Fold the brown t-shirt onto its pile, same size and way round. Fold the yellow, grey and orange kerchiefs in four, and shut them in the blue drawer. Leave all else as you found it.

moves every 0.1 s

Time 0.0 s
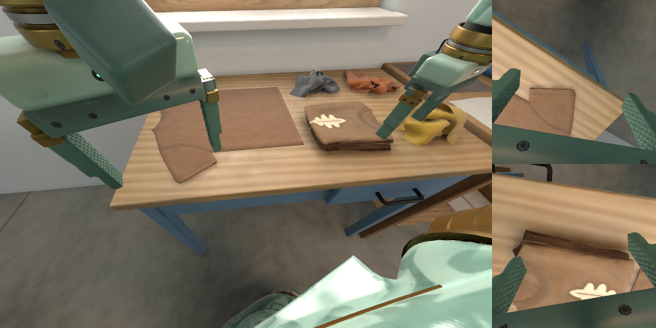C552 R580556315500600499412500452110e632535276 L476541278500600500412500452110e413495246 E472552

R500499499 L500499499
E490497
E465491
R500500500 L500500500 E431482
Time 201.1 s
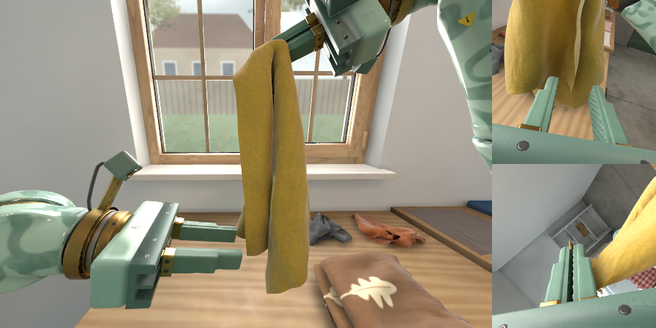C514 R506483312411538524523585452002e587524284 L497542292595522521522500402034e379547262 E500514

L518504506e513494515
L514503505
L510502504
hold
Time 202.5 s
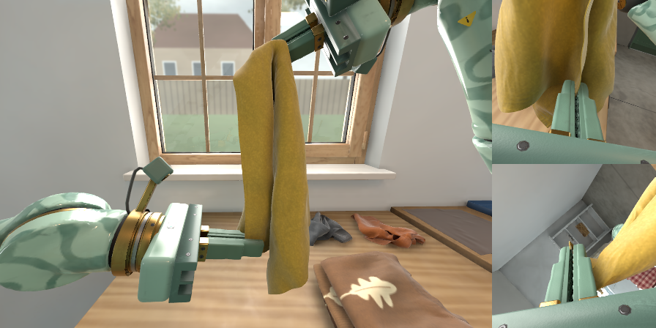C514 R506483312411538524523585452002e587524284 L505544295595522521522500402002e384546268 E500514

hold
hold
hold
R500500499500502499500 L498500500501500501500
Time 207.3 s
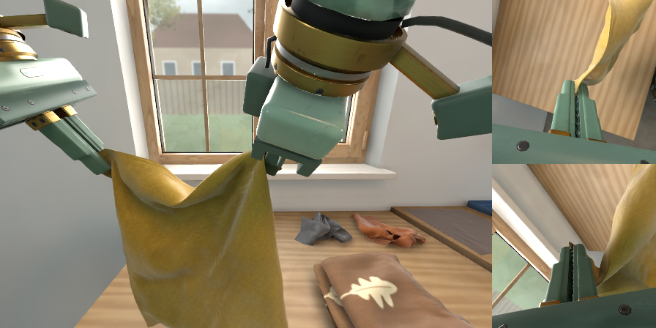C514 R510517302487572568466561429002e585499268 L451519302534588534506534406002e384515253 E500514

hold
hold
hold
hold
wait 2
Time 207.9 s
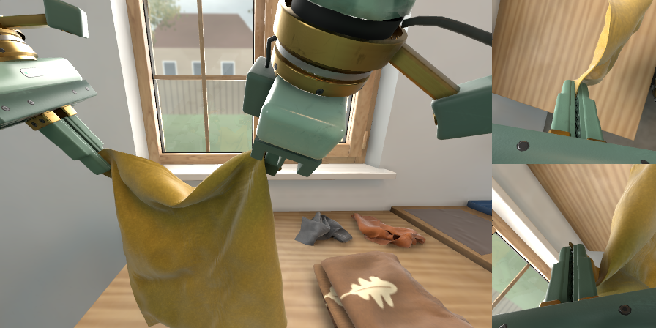C514 R510517302487572568466561429002e585499268 L451519302534588534506534406002e384515253 E500514

hold
hold
R500499501499500501500 L499499501
R500500503498501501500 L497499503
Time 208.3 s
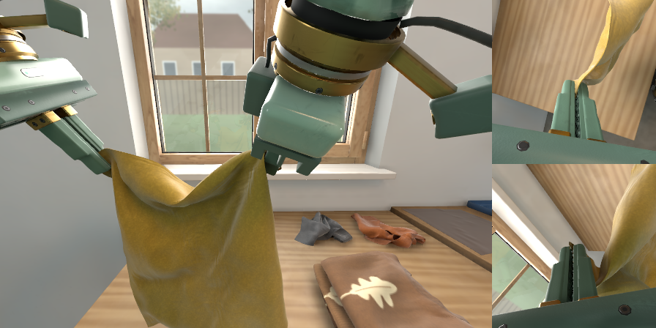C514 R510517303486573567466560428002e585499268 L450519303534588534506534406002e384515253 E500514

R499500505496501501500 L496499505501500501500
R499501507495501501500 L494499507502500502500
R499501508495501502500 L492498509502499502500e501502504
R499501509494501502500 L492498510502499502500e502502505
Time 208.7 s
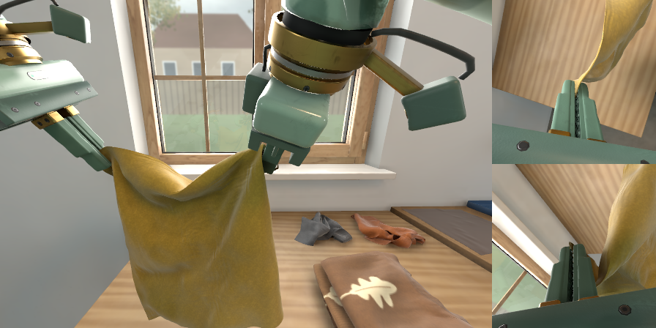C514 R509518306486577562463554425002e584500269 L448519306532588536506536407002e385515254 E500514

R499501509494501501500 L492498509502500502500e501502503
R499501508495501501500 L493498508502500502500
R500500506497501501500 L495498506502499501500
R500499503497501501500 L497498503502499501500
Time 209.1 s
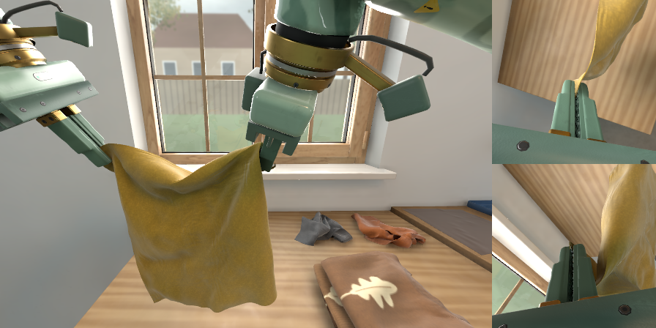C514 R509518309486581557462549422002e582501271 L445518309529588538506538408002e385515255 E500514

R500499501 L498499501
hold
hold
hold
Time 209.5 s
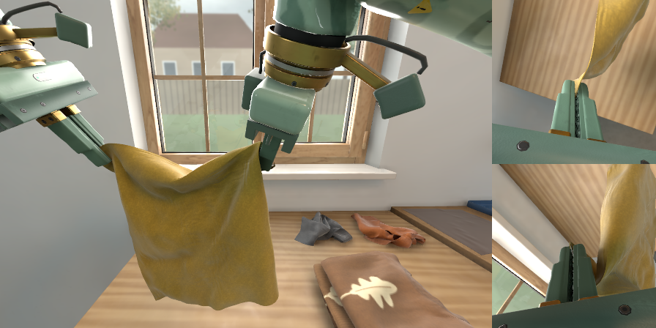C514 R509518310486581556461548421002e582501271 L445518310529588539506539408002e385515255 E500514

hold
E504511
E512535
E522566
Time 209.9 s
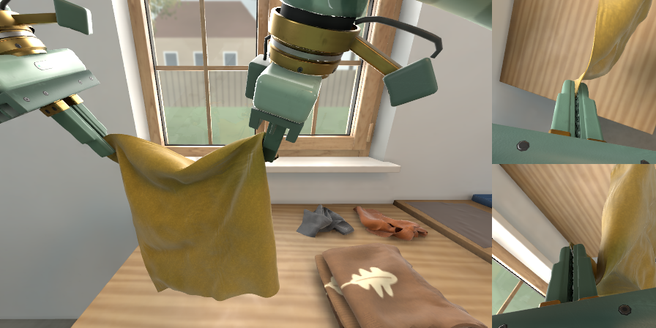C516 R510517309487581556460548422002e582500270 L446517310529588538505539408002e385514256 E501517

E529588
E530590
E523569
hold
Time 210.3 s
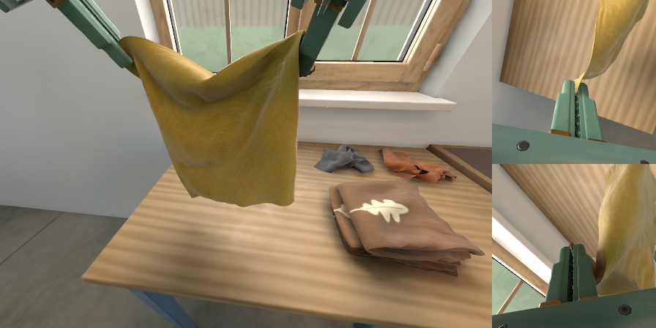C538 R521507309494581558451548427002e588490261 L457507318534588534493539408002e390504271 E508538

hold
hold
hold
hold
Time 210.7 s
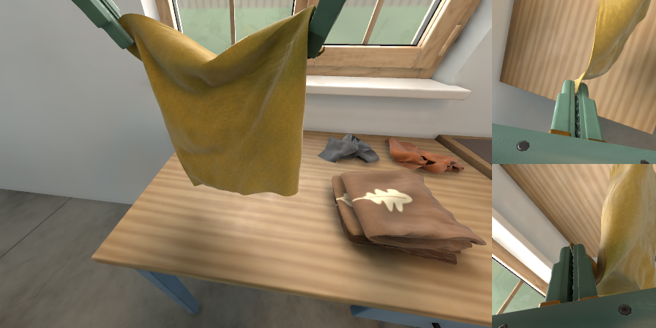C540 R522506309494581558450548428002e588489260 L458506319534588534492539408002e391503273 E509540

hold
R500499500500499500500
R500499500501498498500 L500499500
R501499500501497497500
R501499500502495495500 L500499501
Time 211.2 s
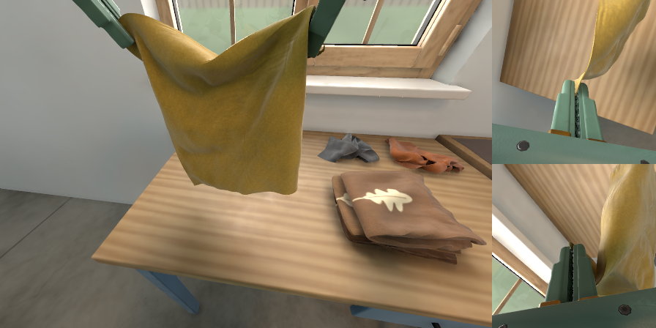C540 R522506309495581558453550427002e588489260 L458506319534588534492539408002e391503273 E509540

R501499501502494493500 L500499501501500501500
R501499502503492490500 L500499502
R502499503503491489500 L499499502502500501500
R502499503503490488500 L499499502
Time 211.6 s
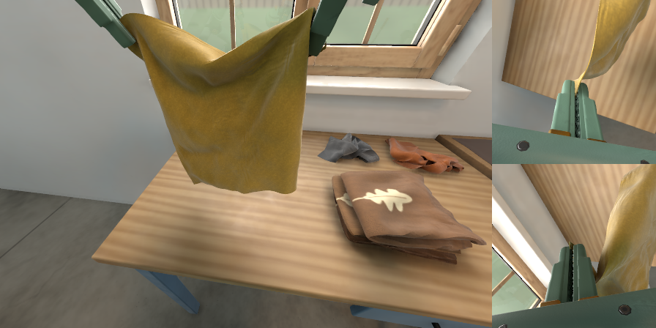C540 R523505310499579561468558425002e587490261 L458506320533588535492540409002e391503273 E509540

R501499503503490488500 L500499502
R501499502504491489500 L500499502501499501500
R502499502504491489500 L499500502502499501500
R502498503503490489500 L500500501
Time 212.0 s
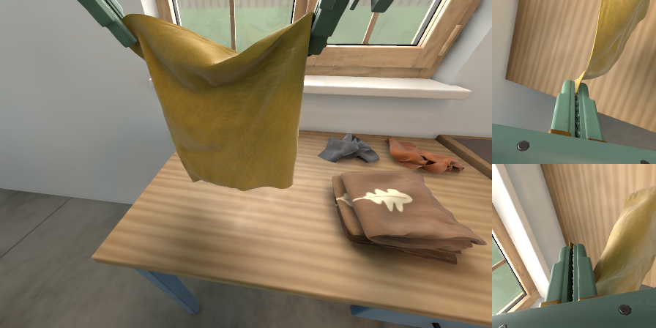C540 R523505312503576565489565425002e586491263 L458506321532587537492541409002e392503273 E509540

R501498503503490489500 L499499502501500501500
R501499503504491489500 L499499502501500501500
R501499503504491488500 L500499502502500501500
R501498502503490488500 L500500502
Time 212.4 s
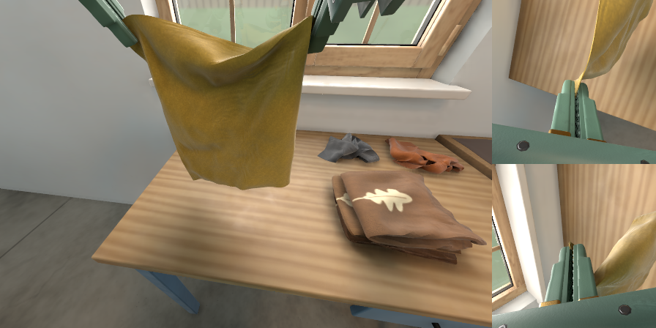C540 R524505313506572569510569428002e586493265 L458506322531587538491543410002e392503273 E509540

R501498503503490489500 L499500502501499501500
R501498503504490489500 L499499502501499501500
R501498503504490489500 L500499502
R501498502504490489500e500509507 L500499502502500501500
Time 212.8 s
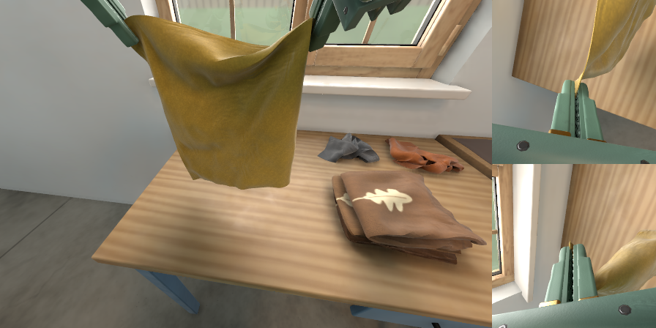C540 R524504315507567574532569435002e586495267 L457506323530587539492543410002e392502274 E509540

R501499503503491489500 L500499502
R501498503503491488500 L500499502
R501498503504491488500 L499499502501499501500
R500498502504490489500 L499499502502499501500
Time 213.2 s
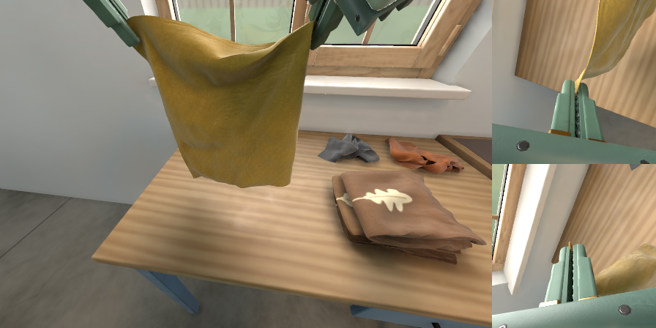C540 R525504316508562578551565443002e586498269 L457506324528587541492545411002e393502274 E509540

R501498502503490489500 L500499502
R501498503503490489500 L500500502501500501500
R501498503504491489500 L500500502501500501500
R500499502504492490500e503505502 L500499502502500501500
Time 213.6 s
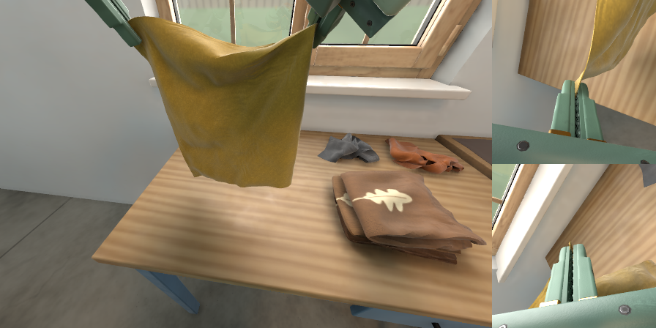C540 R525504318506557582568558455002e586503272 L457506326527586542491546412002e393502274 E509540

R500499501503493491500
R500498501502494493500 L499499500
R500499501501495495500
hold
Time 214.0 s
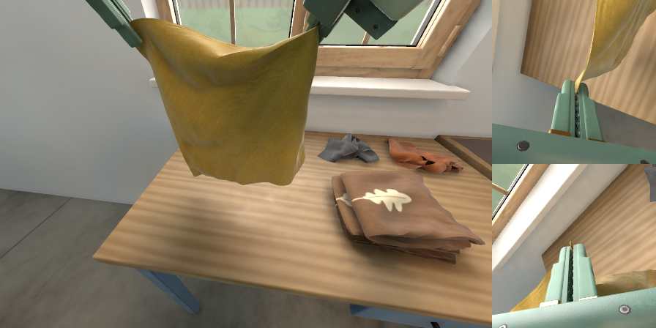C540 R525504319505554584577552463002e587505273 L457506326526586543491547412002e393502274 E509540

hold
hold
hold
hold
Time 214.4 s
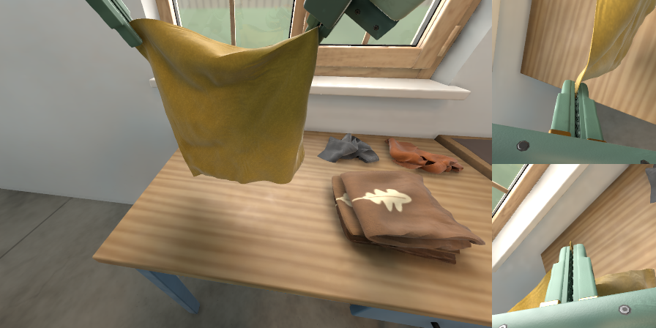C540 R525504319504554584578551464002e587505273 L457506326526586543491547412002e393502274 E509540

hold
hold
hold
R502499508 L502499509502499501500
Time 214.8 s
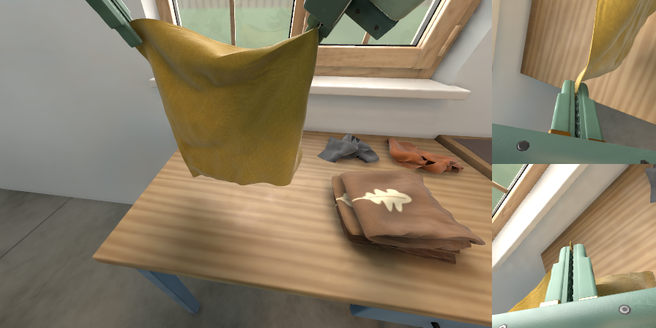C540 R525504319504554584578551464002e587505273 L457506326526586543491547412002e393502274 E509540

R504499517500501501500 L504499519503499501500
R506500528499502502500 L506500530504499501500
R507500535499502502500 L506500538506499501500
R508501539498502502500 L507500542507498502500
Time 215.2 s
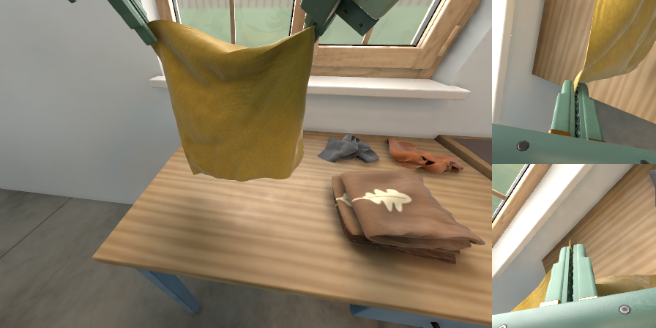C540 R527504330505556583576552461002e585511277 L459506338524584548492551415002e398501278 E509540

R509501539498502502500 L508500542508498502500
R509502535499503503500 L507501538508498503500
R507503529499503503500 L505501533509498503500
R505504523499503502500 L504501526509498502500
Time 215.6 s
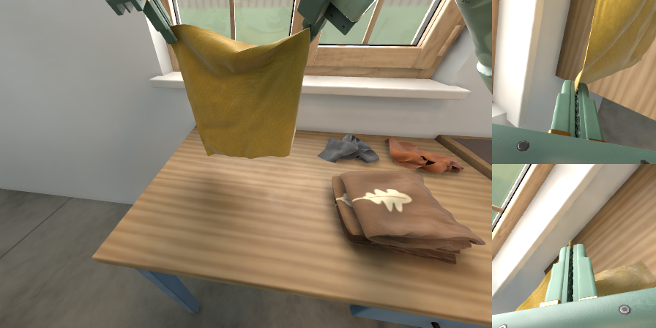C540 R531506345506559581572553456002e580518281 L461507354519580557491559420002e405502283 E509540

R504504517498503502500 L503502520509498502500
R503505510498503502500 L502503514508498502500
R502507504498502502500e497506503 L501506507507498502500
R501516498498501502500 L499514499503499502500
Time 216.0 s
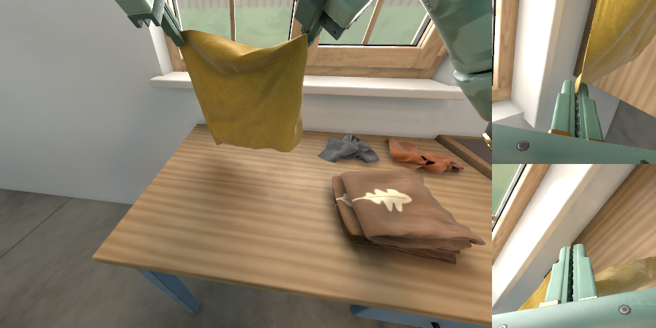C540 R532508350508561579569553452002e577520282 L462509361515574565491567426002e406504285 E509540

R499524492497501501500 L498524492
R498529487496500500500 L497529487497500501500
R497529483495500501500 L497529484495500501500
R498528481494500501500 L497528482494500501500
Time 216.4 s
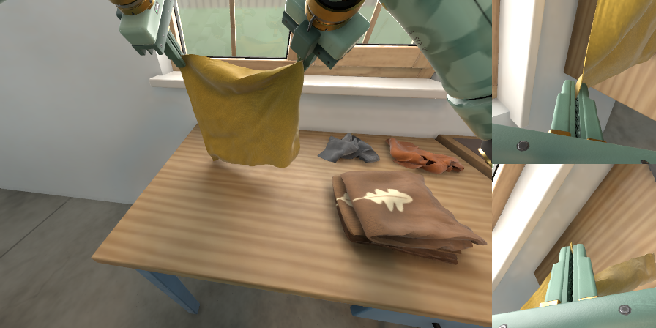C540 R532519345507565575568552449002e582524282 L461520356513576564491565425002e400508284 E509540

R498526479493500501500 L497526479493501501500
R497524478493500501500 L496524477493501501500
R497524476492500501500 L496524475493500501500
R497523475492500500500 L496524475493500501500
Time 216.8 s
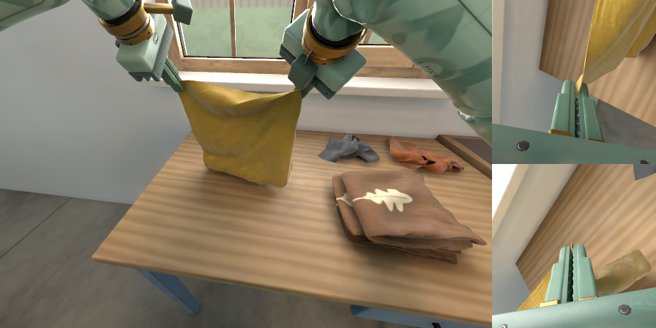C540 R530530336506572569567548444002e587525280 L460531347513582556489558419002e395512282 E509540

R497522474493500500500e507500497 L496523475492500501500
R496522473493500501500e508501497 L495522474492500501500
R496523474492500501500 L496522474493500502500
R497522475492500501500 L496522475493501502500
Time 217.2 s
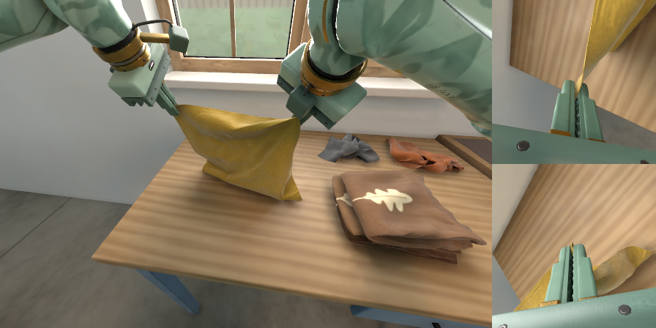C540 R529540326505579561567543439002e590525279 L458541337512587548489549414002e391515280 E509540

R497522474492500501500 L495521475492501501500
R496521473492499501500 L495521473492500501500
R496520474492499501500 L496520473492500501500
R496520473491500501500 L496521473492500502500
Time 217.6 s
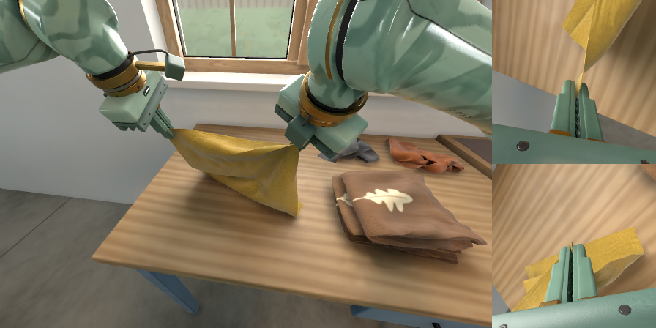C540 R527548316503584554567538436002e593524278 L457549327511591540488541410002e387518278 E509540

R497521473491500501500 L495521473491500502500
R497520473492500501500e502505500 L495520473492500501500
R497520473492500501500 L496519473492500501500
R496519473492500501500 L496519473492500501500
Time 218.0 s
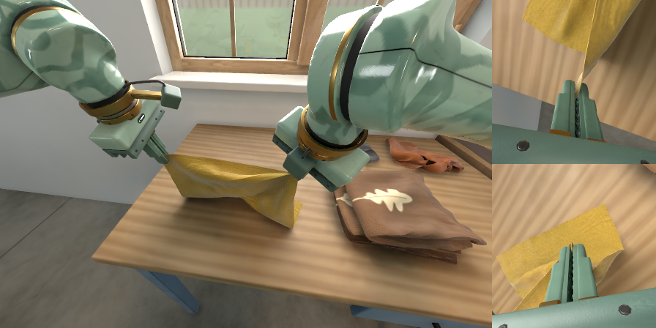C540 R526558304501591542566531432002e594526277 L455559315509596528487529405002e384522276 E509540

R496519472492500501500 L495519473492501502500
R496519472492500501500 L495519473492501502500
R496518473493500501500 L496518473493500501500
R497517475493500501500 L496517475493500501500
